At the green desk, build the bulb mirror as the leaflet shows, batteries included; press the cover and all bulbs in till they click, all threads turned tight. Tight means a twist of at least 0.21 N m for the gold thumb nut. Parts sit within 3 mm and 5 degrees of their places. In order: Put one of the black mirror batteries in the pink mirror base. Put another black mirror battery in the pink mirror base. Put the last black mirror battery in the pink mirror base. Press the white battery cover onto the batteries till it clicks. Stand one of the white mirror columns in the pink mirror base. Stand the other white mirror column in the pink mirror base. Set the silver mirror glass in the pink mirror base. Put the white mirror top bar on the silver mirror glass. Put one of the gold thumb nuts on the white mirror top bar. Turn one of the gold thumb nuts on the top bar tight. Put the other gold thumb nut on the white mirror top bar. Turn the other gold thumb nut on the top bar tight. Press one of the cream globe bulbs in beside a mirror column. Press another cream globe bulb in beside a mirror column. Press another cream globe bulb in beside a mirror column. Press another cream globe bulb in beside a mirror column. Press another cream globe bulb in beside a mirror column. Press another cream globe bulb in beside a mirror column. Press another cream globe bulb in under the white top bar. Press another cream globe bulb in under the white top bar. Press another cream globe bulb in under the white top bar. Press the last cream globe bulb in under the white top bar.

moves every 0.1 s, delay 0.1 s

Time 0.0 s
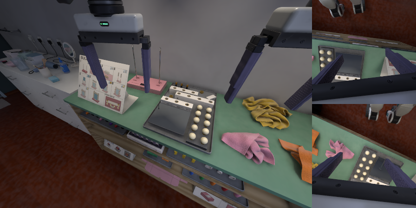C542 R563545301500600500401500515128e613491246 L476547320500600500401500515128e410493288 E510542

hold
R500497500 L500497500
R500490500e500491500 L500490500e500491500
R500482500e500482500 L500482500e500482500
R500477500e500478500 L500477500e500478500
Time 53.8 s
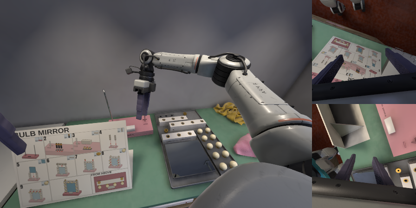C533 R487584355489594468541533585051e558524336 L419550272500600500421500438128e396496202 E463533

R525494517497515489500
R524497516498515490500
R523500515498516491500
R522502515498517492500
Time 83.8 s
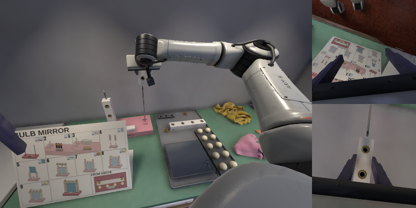C533 R480543393481550585402500479044e568517333 L419550272500600500421500438128e396496202 E463533

hold
hold
R500506499
R500513499500501500500
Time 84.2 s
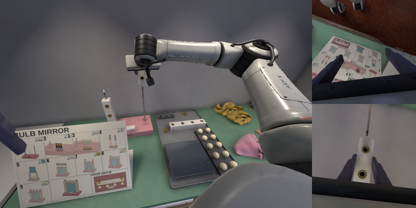C533 R480544393481550585402500479044e568517333 L419550272500600500421500438128e396496202 E463533

R501514500
R500510500
R500508500
R500507500
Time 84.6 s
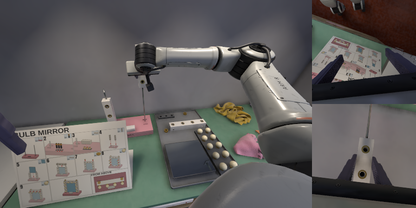C533 R480549393482550585402500480044e568519333 L419550272500600500421500438128e396496202 E463533

R500504500
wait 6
R500499499
hold
hold
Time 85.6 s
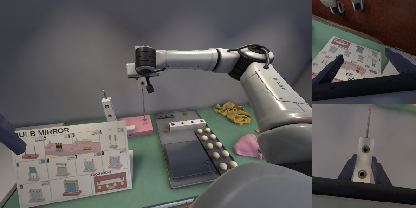C533 R480551393482550585402500480044e568519334 L419550272500600500421500438128e396496202 E463533

R500504499
R500508499
R500510500
R500509500
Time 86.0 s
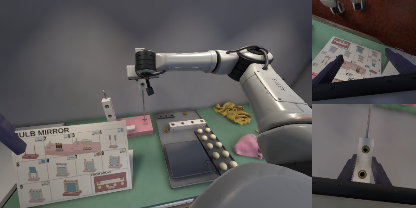C533 R480553393482550585402500479044e568520334 L419550272500600500421500438128e396496202 E463533

R500506500
hold
hold
hold
R501511499
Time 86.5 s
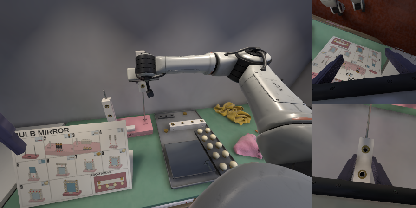C533 R480555393482550585402500479044e567521334 L419550272500600500421500438128e396496202 E463533

R501524499
R500536499
R500540499
R500542499e497511503
